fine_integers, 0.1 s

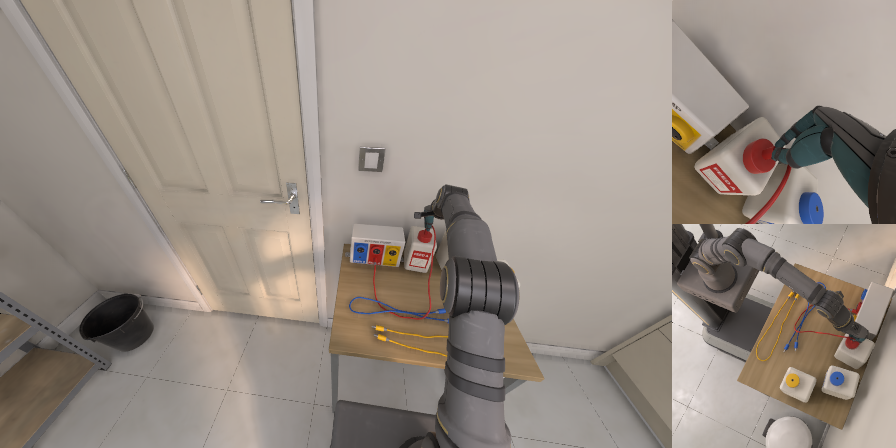R 665 -68 205, 2 -9 -100, 100 0 2, 0, tips 10 34 104, 13 48 105, 6 38 53. Base. Camera 21 171 699, 78 10 -62, 13 -99 0
66529,-6822,20464,21614,21655,-704,0,1046,3355,10439,1340,4766,10535,575,3758,5258,0,0,0

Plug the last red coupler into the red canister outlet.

66547,-7009,19791,21755,21769,-972,0,1560,5797,9338,1840,2354,9327,570,3763,5326,0,-2,0
